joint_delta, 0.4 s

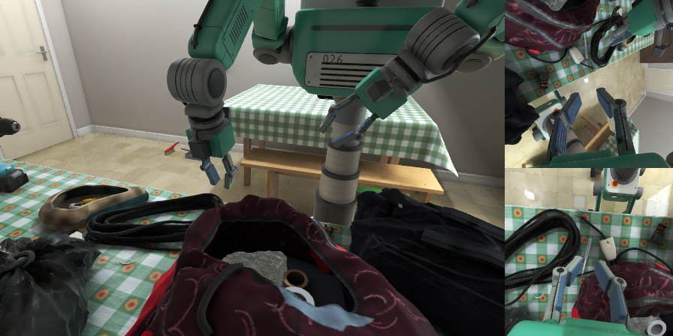R joints 124 -12 -8 80 19 -61 0, 544 -238 143, -26 3 -97, 15 99 0, 22. L joints 126 16 48 104 -17 -25 32, 473 -28 249, -1 -65 -76, -1 -76 65, 28. Torso joints 322. Base. Camera 1013 -6 421, -85 -30 -43, -33 94 1

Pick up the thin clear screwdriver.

R416506503470501558504500 L409553554512500557437500 B500500500
